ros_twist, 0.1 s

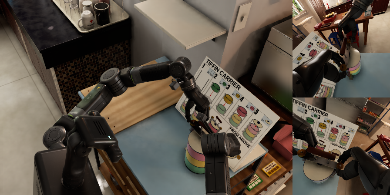R 608 -65 197, -1 29 -96, 100 1 0, 22, tips 14 28 124, 24 63 126, 6 67 126, -10 43 56, -22 42 51. L 593 80 195, -23 -18 -96, -62 78 0, 22, tips 14 -28 124, 24 -66 126, 5 -64 125, -10 -43 56, -22 -42 51. Base. Camera 111 -484 1088, 30 62 -73, 90 -43 1

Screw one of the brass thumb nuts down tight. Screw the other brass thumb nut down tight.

right_twist: {linear: {x: -0.007, y: 0.000, z: 0.002}, angular: {x: 0.00, y: 0.00, z: -0.10}}
right_gripper: {position: 0.028}
right_thumb: {thumb_x: 0.000, thumb_y: -0.023, thumb_z: 0.000}
right_index: {index_x: 0.000, index_y: 0.041, index_z: 0.000}
right_middle: {middle_x: 0.000, middle_y: 0.015, middle_z: 0.002}
right_ring: {ring_x: 0.003, ring_y: 0.001, ring_z: 0.009}
right_little: {little_x: 0.000, little_y: 0.000, little_z: 0.000}
left_twist: {linear: {x: -0.010, y: 0.000, z: 0.005}, angular: {x: 0.01, y: 0.01, z: 1.63}}
left_gripper: {position: 0.028}
left_thumb: {thumb_x: 0.003, thumb_y: 0.022, thumb_z: 0.000}
left_index: {index_x: 0.000, index_y: -0.017, index_z: 0.000}
left_middle: {middle_x: 0.000, middle_y: -0.025, middle_z: 0.000}
left_ring: {ring_x: 0.001, ring_y: 0.006, ring_z: 0.011}
left_little: {little_x: -0.002, little_y: 0.000, little_z: 0.010}
cmd_vel: {linear: {x: 0.000, y: 0.000}, angular: {z: 0.00}}
